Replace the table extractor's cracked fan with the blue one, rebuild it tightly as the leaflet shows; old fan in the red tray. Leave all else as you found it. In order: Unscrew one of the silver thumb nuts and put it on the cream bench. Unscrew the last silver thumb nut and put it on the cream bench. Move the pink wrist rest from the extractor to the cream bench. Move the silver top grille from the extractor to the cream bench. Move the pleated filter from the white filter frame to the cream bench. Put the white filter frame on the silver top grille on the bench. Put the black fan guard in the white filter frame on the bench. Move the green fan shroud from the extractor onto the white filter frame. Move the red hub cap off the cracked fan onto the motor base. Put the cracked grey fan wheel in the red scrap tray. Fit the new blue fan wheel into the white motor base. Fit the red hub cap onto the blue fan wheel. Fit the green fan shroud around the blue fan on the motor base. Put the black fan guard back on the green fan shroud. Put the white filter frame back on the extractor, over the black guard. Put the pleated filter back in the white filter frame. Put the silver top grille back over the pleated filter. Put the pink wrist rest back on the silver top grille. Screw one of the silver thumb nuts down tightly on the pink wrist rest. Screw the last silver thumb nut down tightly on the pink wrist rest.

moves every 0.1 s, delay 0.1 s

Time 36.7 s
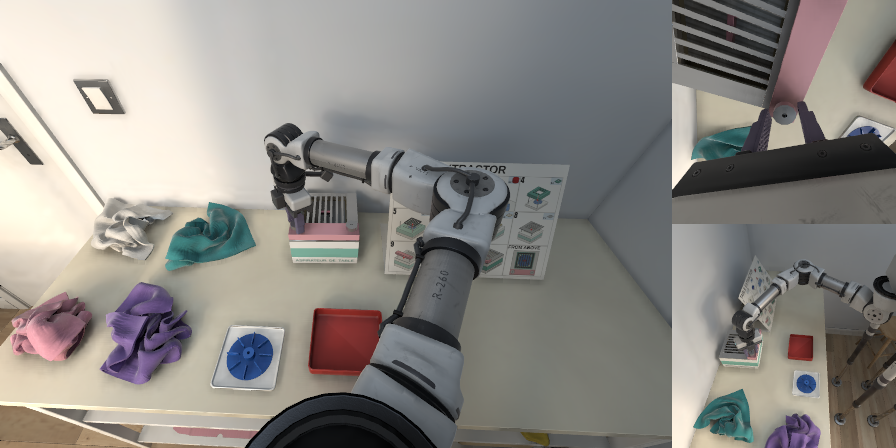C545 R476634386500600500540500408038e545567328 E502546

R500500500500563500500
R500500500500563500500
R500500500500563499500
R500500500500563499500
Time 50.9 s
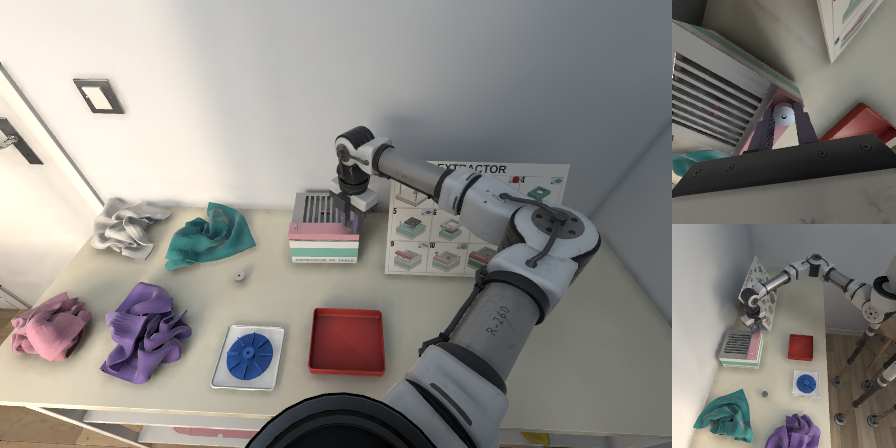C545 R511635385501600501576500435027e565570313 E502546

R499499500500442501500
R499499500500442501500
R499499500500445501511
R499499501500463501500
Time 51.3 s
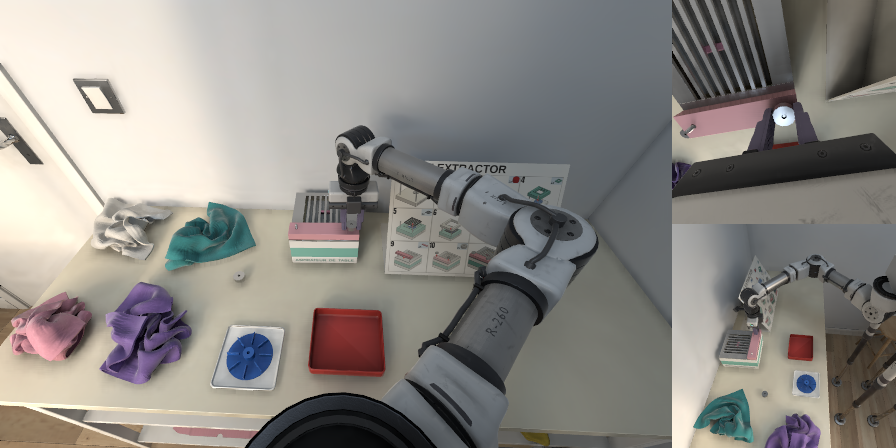C545 R511635385501600500598499521027e565571313 E502546

R500499501500483501500
hold
R500500499
hold
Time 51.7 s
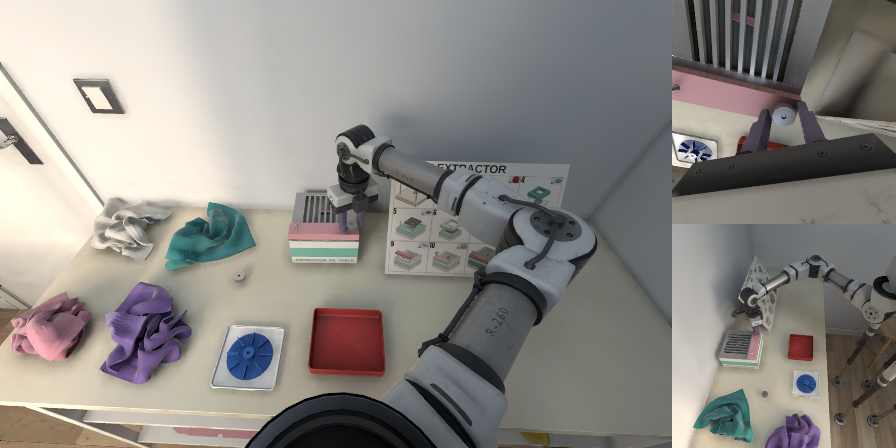C545 R511635386500600501590500544038e565571313 E502546

hold
hold
hold
R500500500500517500500
R500500500500535500500
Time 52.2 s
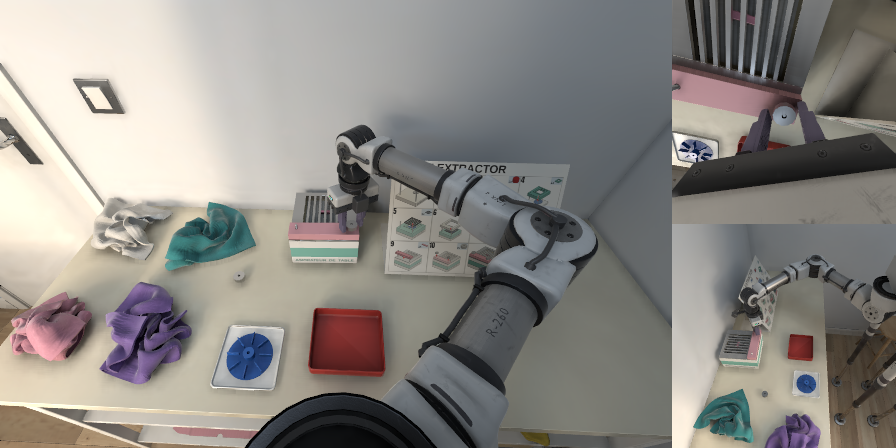C545 R511635385500600500590500544038e565571313 E502546

R500500500500550499500e500500500
R500500500500558500500
R500500500500562500500
R501500500499563500500
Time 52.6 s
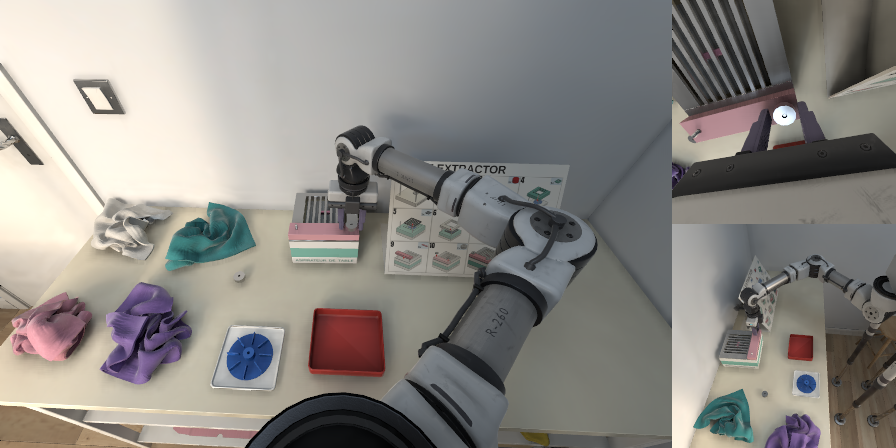C545 R511635385500600501598500483038e565571313 E502546

R500500500499563500500
R500500500500563500500
R499500500500563500500
R500500500500563500500
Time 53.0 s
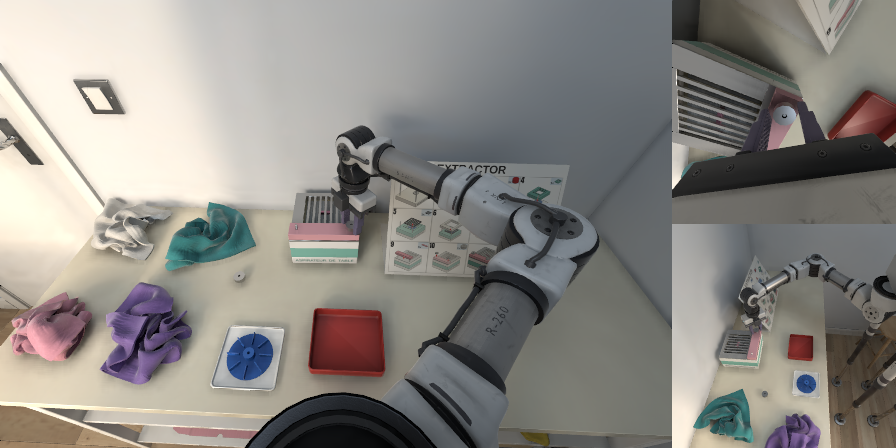C545 R511635385500600501539500408038e565570313 E502546

R500500500500563500500e500500500
R500500500500563500500
R500500500499564500500
R500500500499564500500
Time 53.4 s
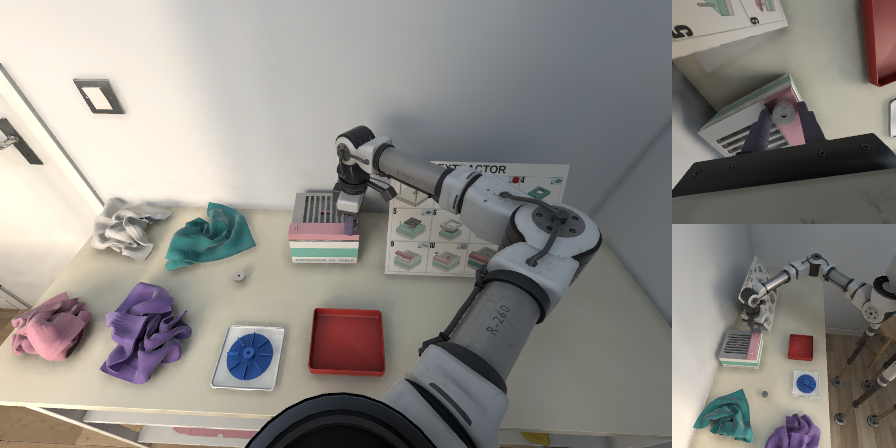C545 R511635385500600501463501407038e565569313 E502546

R500500500500563499500
R500500500500563499500
R500500500500563500500
R500500500500563500500
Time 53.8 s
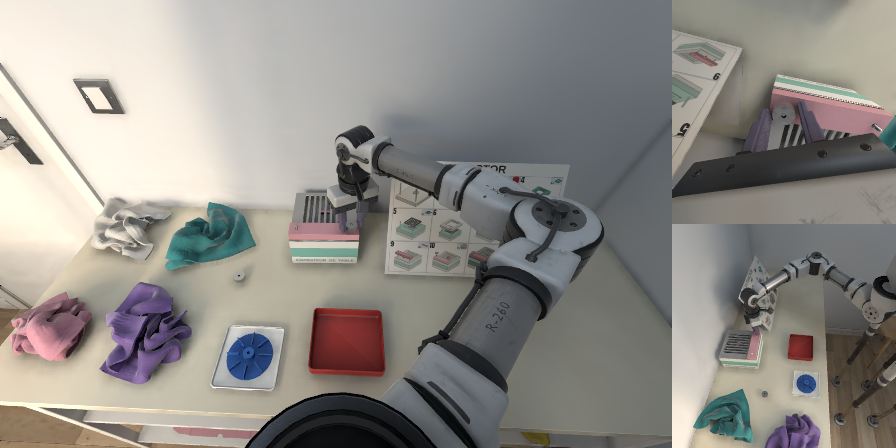C545 R511635385501600501404501471038e565567313 E502546

R500500500500563500500
R500500500500563500500e499498501
R500500500499563500500
R500500500499563500500
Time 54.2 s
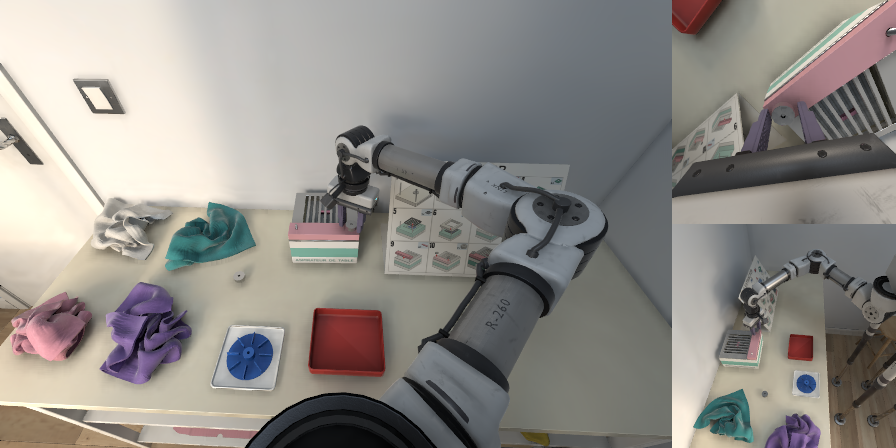C545 R511635386500600501417500556038e564565313 E502546

R500500500500563500500
R500500500500562500500
R501500500500556500500
R500500500499545500479
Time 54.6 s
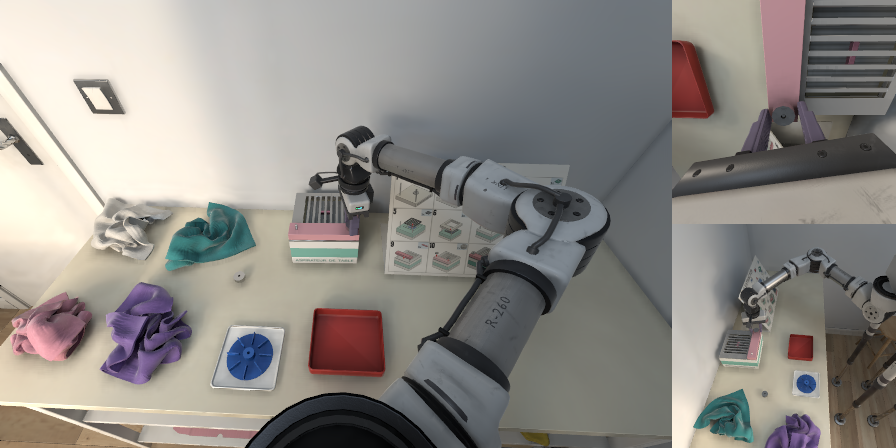C545 R511635386500600501501499600038e564562313 E502546

R500500500499527500500
hold
hold
hold
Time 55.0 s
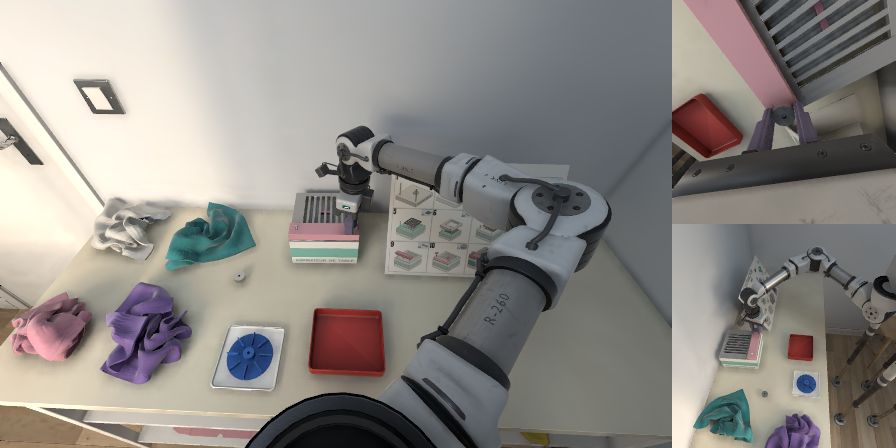C545 R511635386500600500533500594027e563561314 E502546

hold
R500500500500497500490
R500500500501484500500
R500500500501467500500
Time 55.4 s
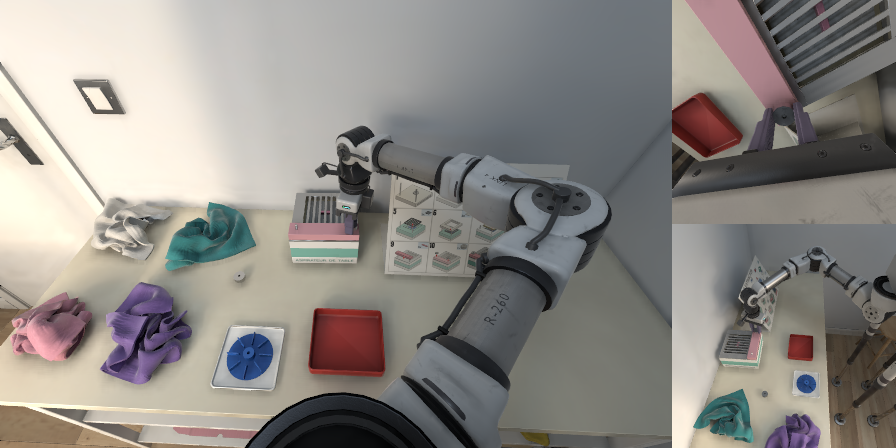C545 R511635385500600500530500595027e563561313 E502546

R500500500501452500500
R500500501501442500500
R500500501501438500500
R500500501501437501500e503510499
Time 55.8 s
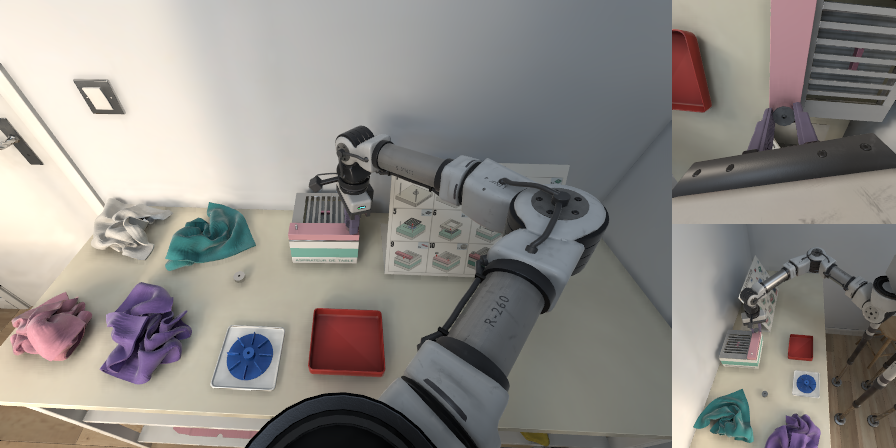C545 R511635385500600500461500592027e564563314 E502546

R500500501501437501500
R500500501501437501500
R500500501501437501500
R500500501501436501500
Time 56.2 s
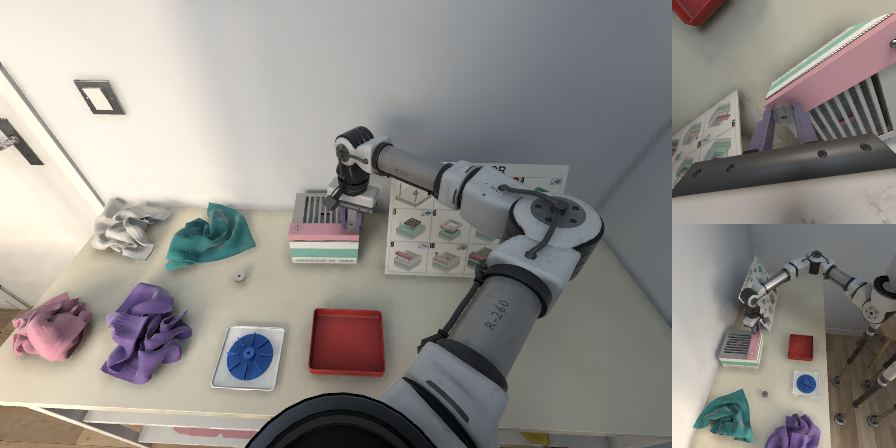C545 R511635385501600500404501528027e564566314 E502546

R500500501501436501500
R499500501500437501500
R499499501500437501500
R499499501500437502500
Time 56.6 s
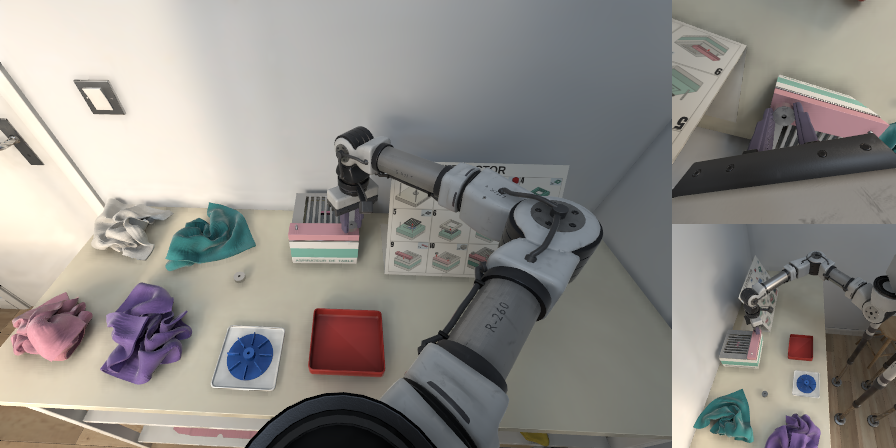C545 R511635385502600500418502443027e565567313 E502546

R499499501500437502500
R499499501500437501500
R499499501500436501500
R499499501500436501500
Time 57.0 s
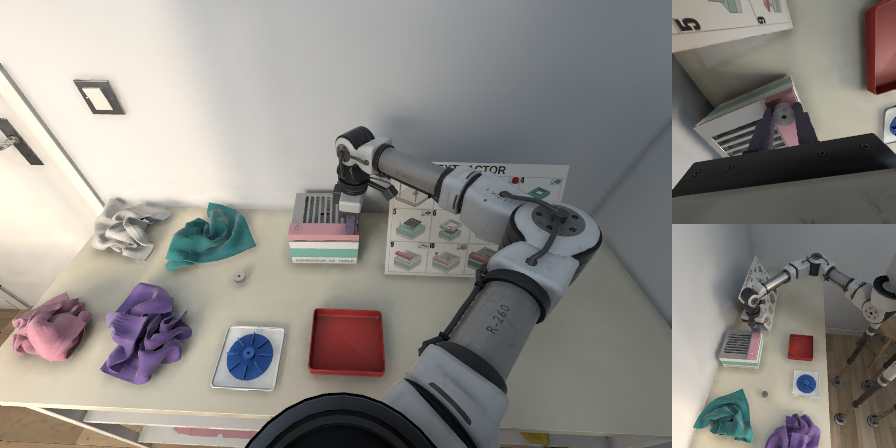C545 R511635385501600501492501400027e565569313 E502546

R499499501500437501500
R499499501500437501500
R499499501500437501500
R499499501500437501500e501506499
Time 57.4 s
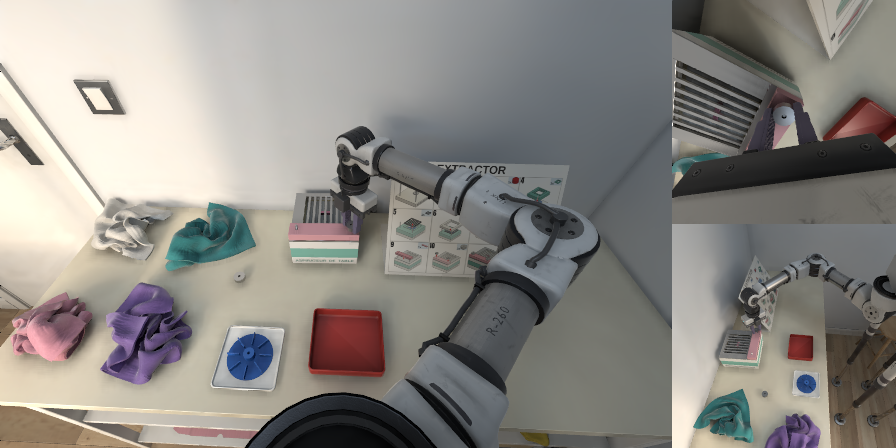C545 R511635385501600501573500431027e565570313 E502546

R499499500500437501500
R499499500500438501500
R499499500500445501500
R499499500500455500511
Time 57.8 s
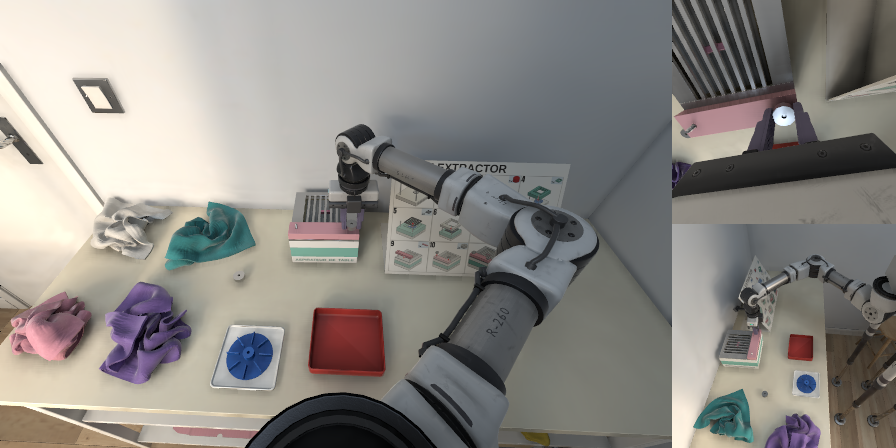C545 R511634385501600501599499511027e565571313 E502546

R500499500500472500500
R500499500500487501500
hold
R500500500
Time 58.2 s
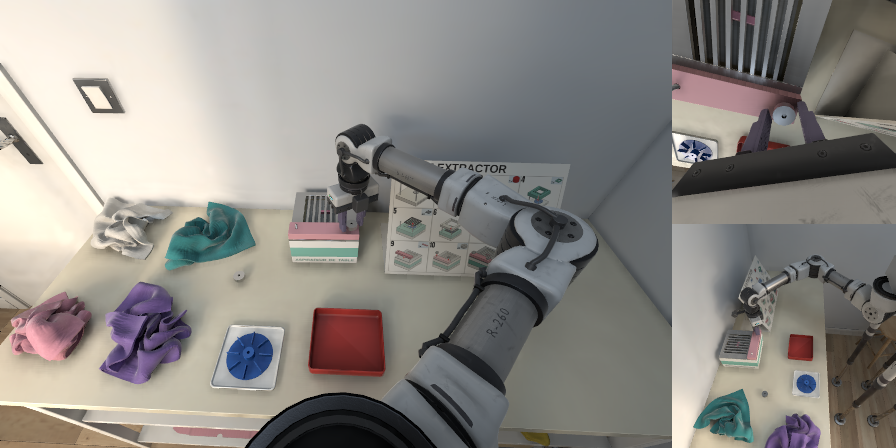C545 R511634385500600501590500544038e565571313 E502546

hold
hold
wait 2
R500500500500517500500
R500500500500535500500
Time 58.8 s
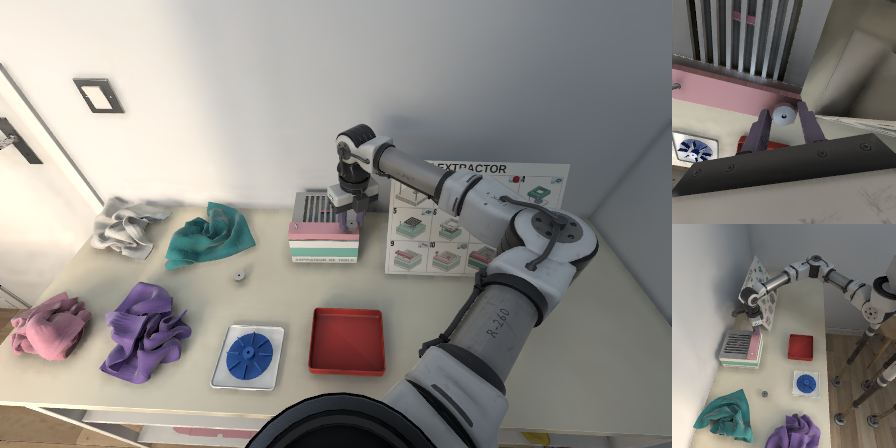C545 R511634385500600501590500543038e565571313 E502546

R500500500500550500500
R500500500499558500500
R500500500499562500500
R500500500499563500500e500499500
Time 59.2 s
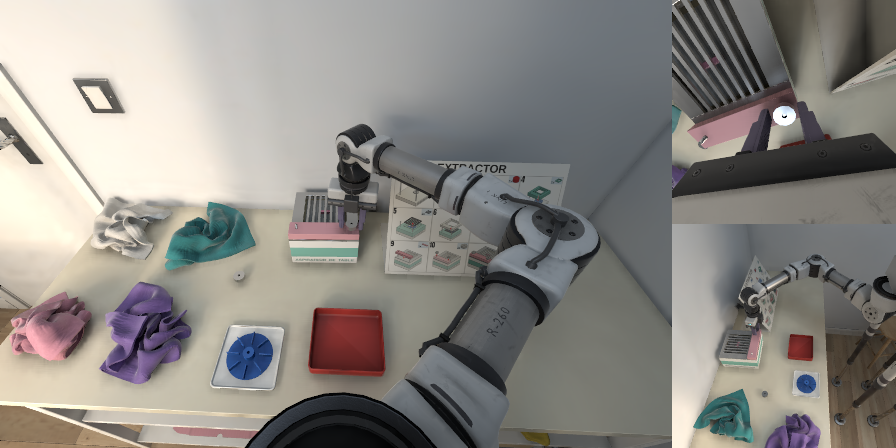C545 R511634386500600500596500472038e565570313 E502546

R500500500500563500500
R500500500500563500500
R500501500500563499500
R500500500499563500500
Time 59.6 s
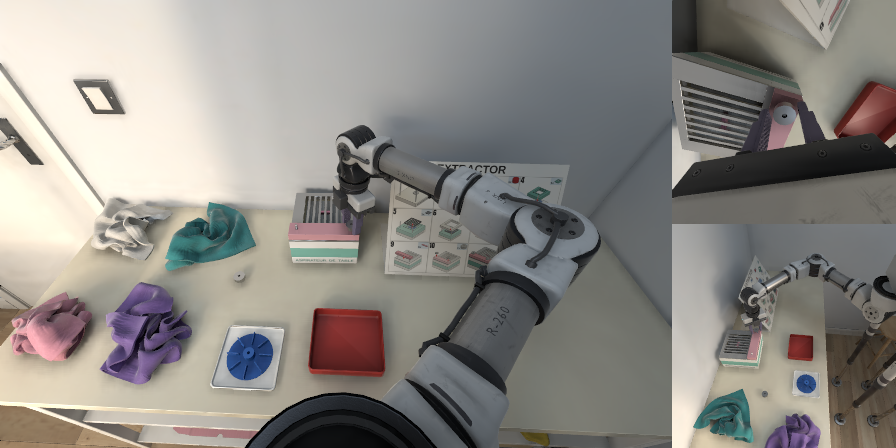C545 R511635385500600501529500404038e565570313 E502546

R500500500500563500500e500500500
R500500500500563500500
R500500500500563500500
R500499500500563500500
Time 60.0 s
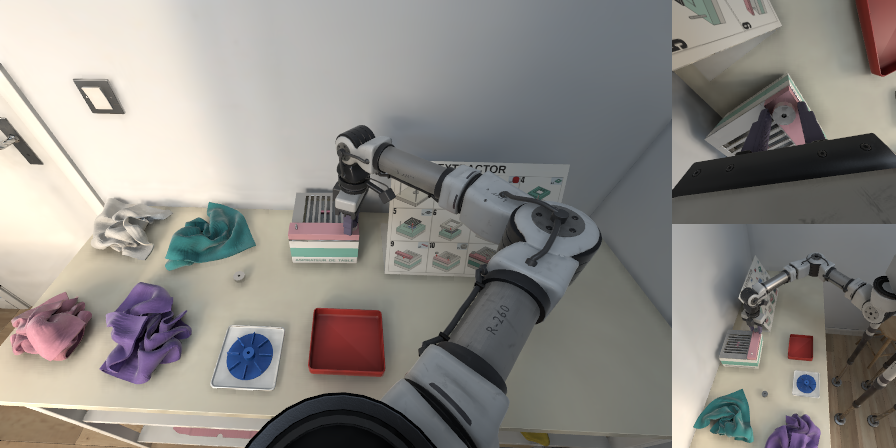C545 R511635385500600501453501412038e565569313 E502546

R500500500499563500500
R500501500499564500500
R500501500500564500500
R500500500500563499500
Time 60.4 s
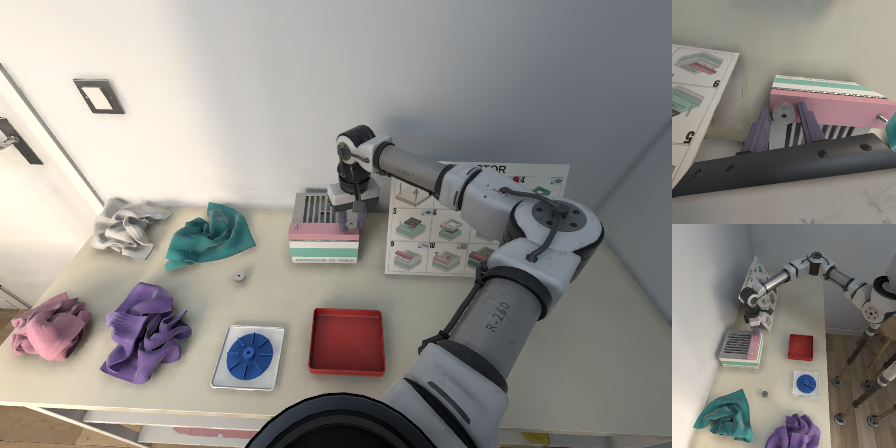C545 R511635386500600501400500492038e565567313 E502546

R500499500500563499500
R500500500499563500500e499498501
R500500500500563500500
R500500500500563500500
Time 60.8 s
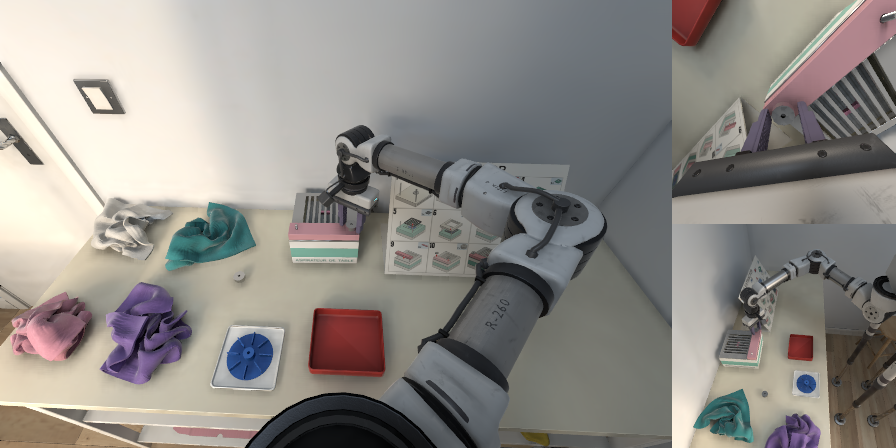C545 R511635386500600501431500572038e564565313 E502546

R500500499500563500500
R500500500499562500500
R500500500499555500500
R500500500500545500479
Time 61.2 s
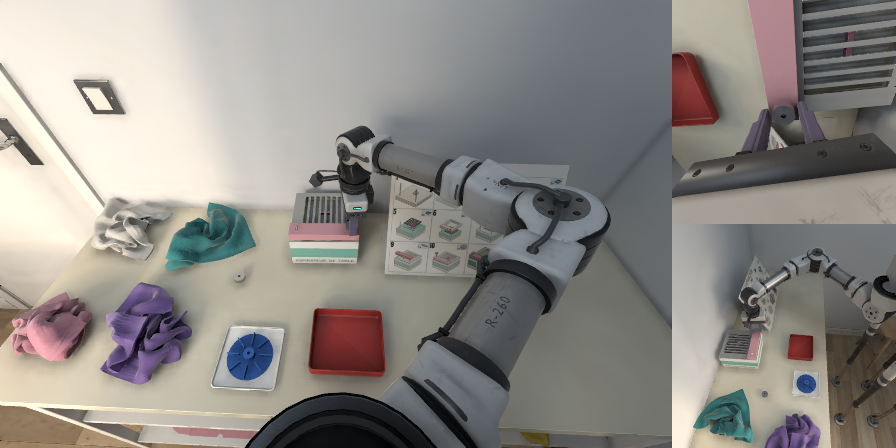C545 R511635386500600500509500600038e564562314 E502546

R500500500500527500500
R500500500500511500500
R500500500
hold
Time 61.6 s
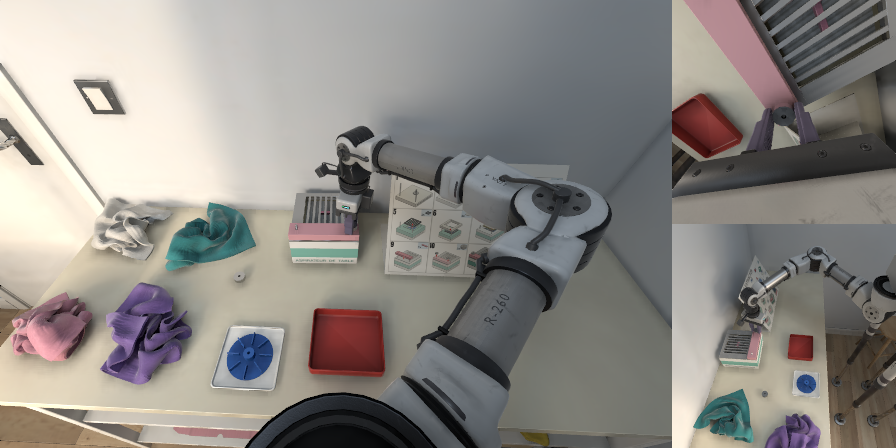C545 R511635386500600501532499595027e564561313 E502546

hold
R501500500500497500490
R500500500500484500490
R500500500500467500500
R500500500500452500500
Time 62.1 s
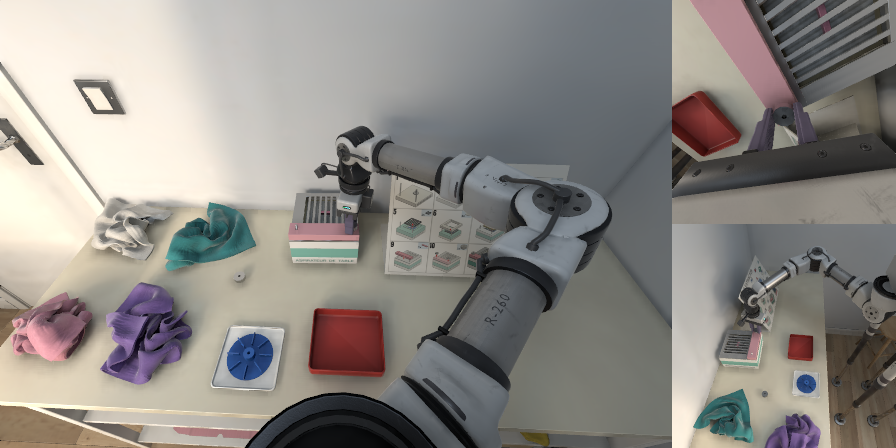C545 R511635385500600501524499597027e564562313 E502546

R501500501500442500500e502510500
R501500501501438500500
R500500501501437500500
R500500501501437501500
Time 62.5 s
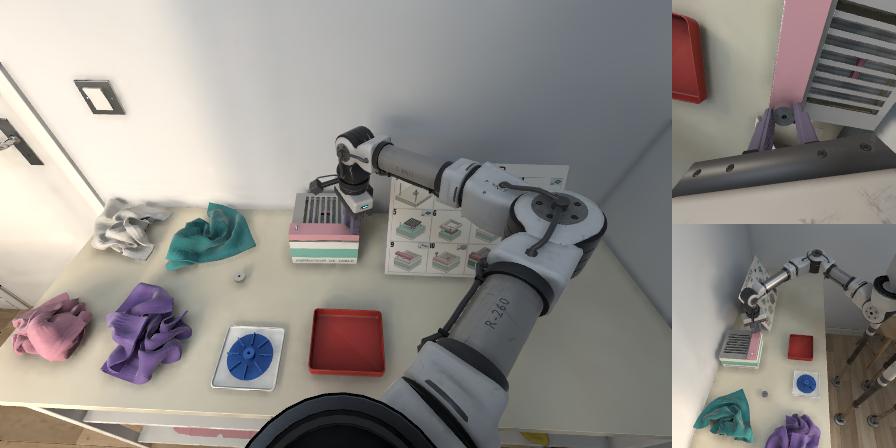C545 R511635385500600500451500587027e564565314 E502546

R500500501501437501500
R500500502501437501500
R500500502501437501500
R500500502501436501500
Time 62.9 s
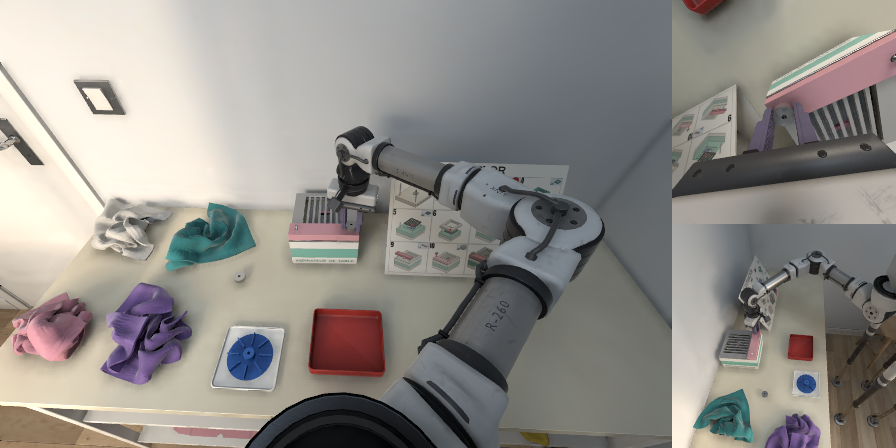C545 R511635385501600500401501517027e565567313 E502546

R499499502501436501500
R499499502500437501500
R499499502500437501500
R499499502500437501500
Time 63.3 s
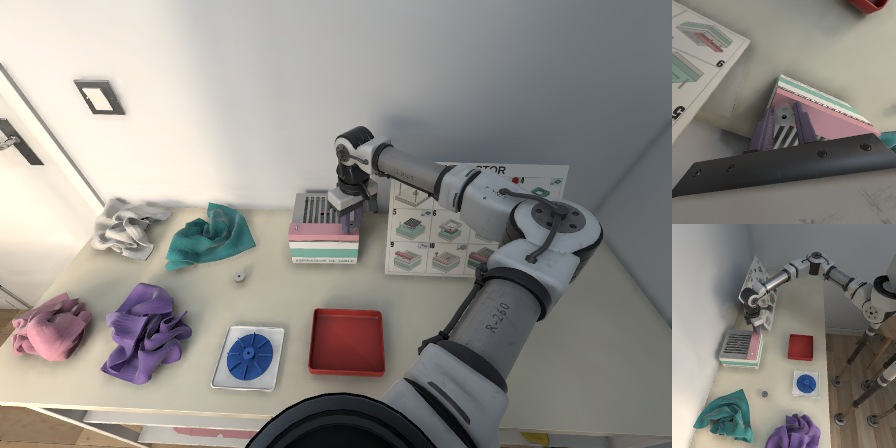C545 R511635385501600500425501434027e565568313 E502546

R499499501500437501500
R499499501500436501500
R499499501500436501500e500508501
R498499501500437501500
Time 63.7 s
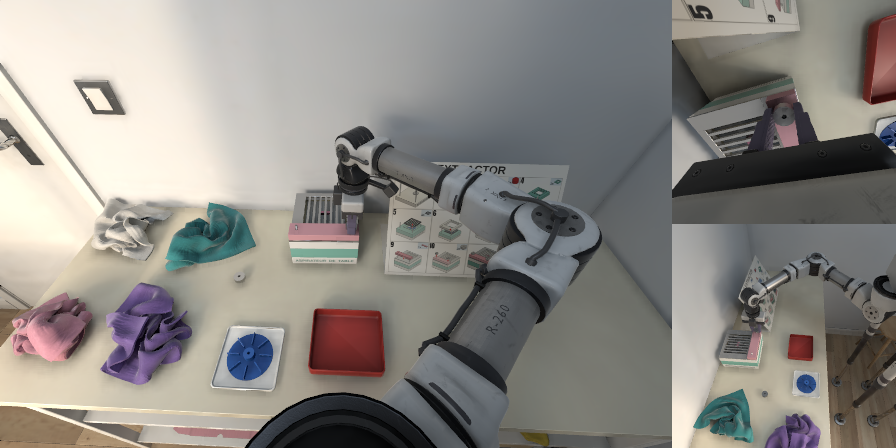C545 R512635385501600501504501400027e565569313 E502546

R498499501499437501500
R499499500499436501500
R499499500500436501500
R499499500500437501500
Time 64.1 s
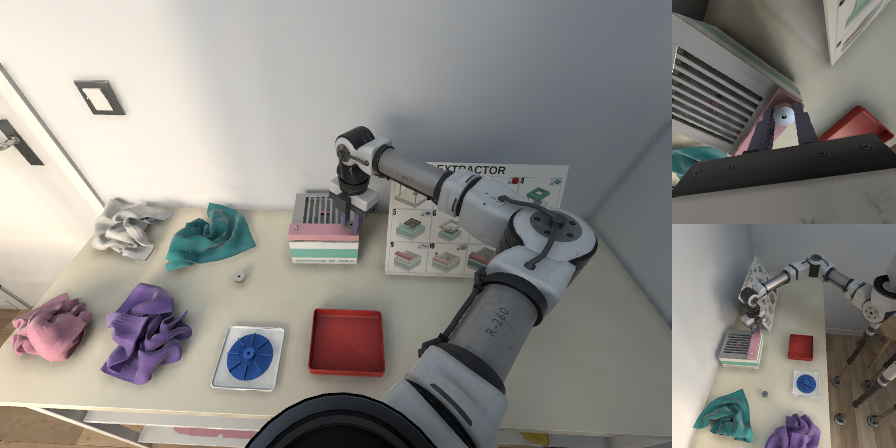C545 R511635385501600501586500450027e565572313 E502546

R499499500500438501500
R499499500500445501500
R499499500500456501511
R500499500500473501500
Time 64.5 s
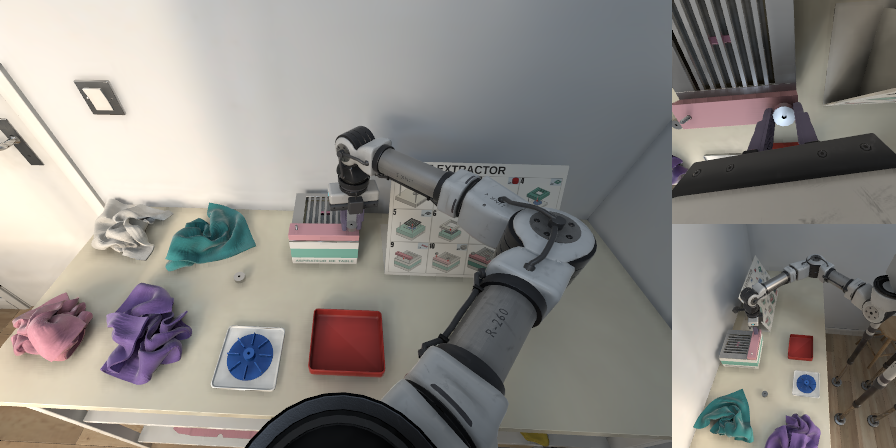C545 R511635385501600501598499521027e565572313 E502546

R500499500500487501500
hold
hold
hold
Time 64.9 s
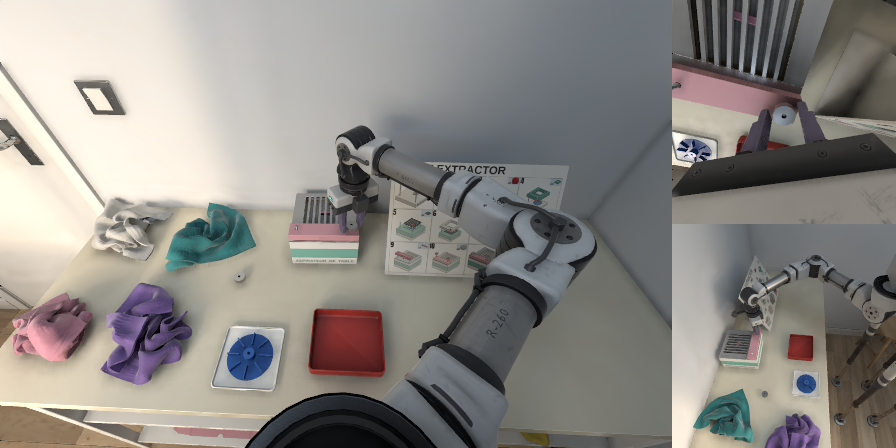C545 R511635386500600501589499545038e565572313 E502546

hold
hold
R500500500500517500500
R500500500500535499500
R500500500499550499500
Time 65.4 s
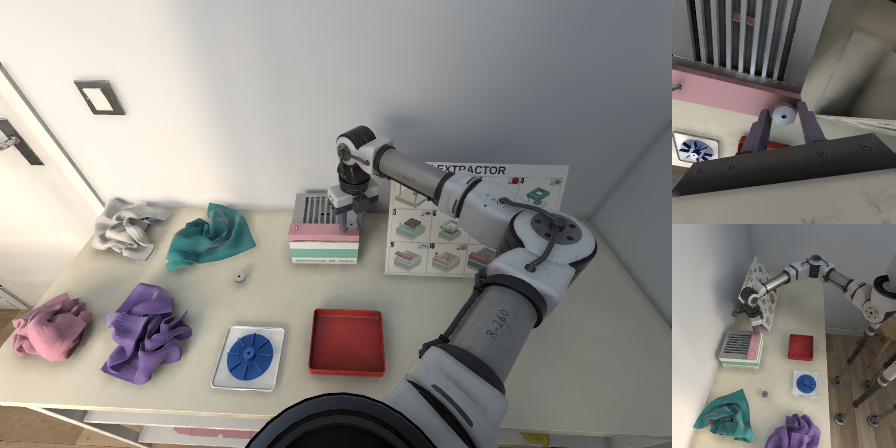C545 R511635386500600501593500538038e565572313 E502546

R500500500499558500500e499501501
R500501500500562500500
R500501500500563500500
R500499500500563500500
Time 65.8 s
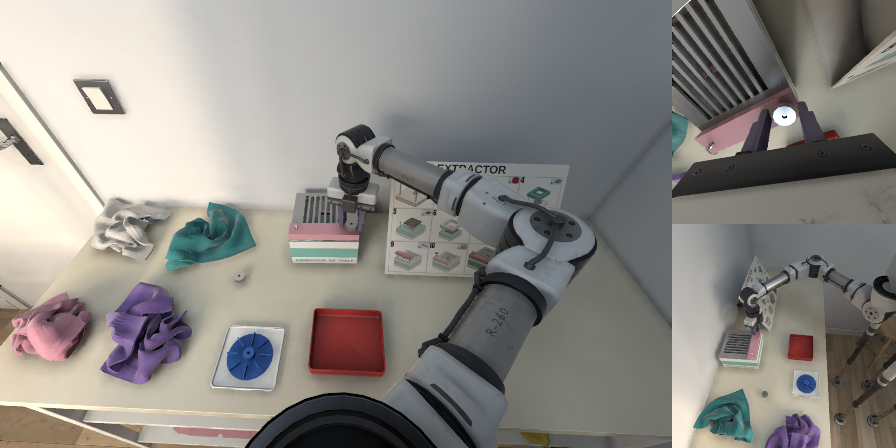C545 R511634386500600500593500462038e565571313 E502546

R500500500500563500500
R500500499500563500500
R499500500500563500500
R500500500500564500500
